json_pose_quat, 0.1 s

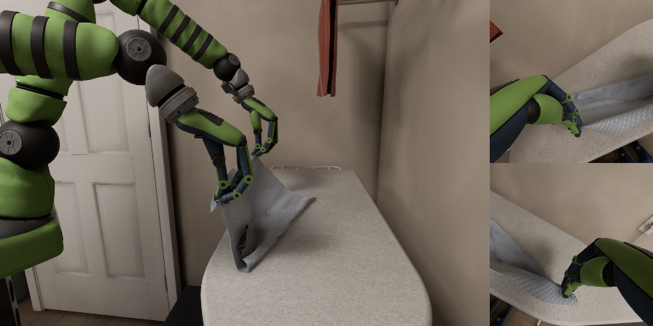R 463 504 1024, -11 7 -99, 66 75 -2, 0, tips 15 35 146, 23 45 143, 6 47 143. L 211 770 1025, -8 -7 -99, -71 -70 11, 0, tips 14 -32 146, 23 -43 144, 6 -45 144. Camera 907 253 1195, -81 54 -23, 57 82 -4
{"right": {"position": [0.463, 0.504, 1.024], "rotation": [0.061, -0.353, -0.934, -0.012], "gripper": 0.000, "thumb": [0.015, 0.035, 0.146], "index": [0.023, 0.045, 0.143], "middle": [0.006, 0.047, 0.143]}, "left": {"position": [0.211, 0.770, 1.025], "rotation": [0.049, 0.922, -0.384, -0.022], "gripper": 0.000, "thumb": [0.014, -0.032, 0.146], "index": [0.023, -0.043, 0.144], "middle": [0.006, -0.045, 0.144]}}

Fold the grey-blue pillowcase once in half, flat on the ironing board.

{"right": {"position": [0.460, 0.488, 1.089], "rotation": [0.064, -0.353, -0.933, -0.009], "thumb": [0.016, 0.045, 0.145], "index": [0.022, 0.041, 0.141], "middle": [0.006, 0.045, 0.142]}, "left": {"position": [0.201, 0.750, 1.089], "rotation": [0.046, 0.922, -0.384, -0.019], "thumb": [0.016, -0.041, 0.146], "index": [0.022, -0.039, 0.142], "middle": [0.006, -0.041, 0.142]}}
